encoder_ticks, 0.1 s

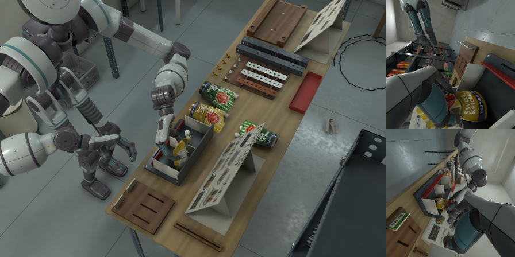R joints 21 82 -8 143 37 -32 -25, 578 -265 197, 84 -14 -52, 17 98 1, 34, tips 21 31 153, 30 85 154, 5 85 154. L joints 71 29 -56 116 38 -60 -32, 708 -83 125, 70 -3 -72, -1 100 -5, 47, tips 23 -18 154, 30 -85 155, 6 -87 155. Torso joints 474. Base. Camera 1216 -812 1499, -30 51 -81, 87 50 -1
2282,2982,1958,3680,2467,1680,1767,34,21,31,153,30,85,154,5,85,154,2860,2376,1414,3372,2485,1365,1680,47,23,-18,154,30,-85,155,6,-87,155,474,0,0,2048

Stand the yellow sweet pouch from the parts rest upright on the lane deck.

2279,2983,1960,3680,2465,1680,1768,34,21,30,153,30,85,155,5,85,154,2843,2378,1408,3366,2469,1383,1676,32,22,-28,153,30,-80,154,6,-83,154,474,0,0,2048
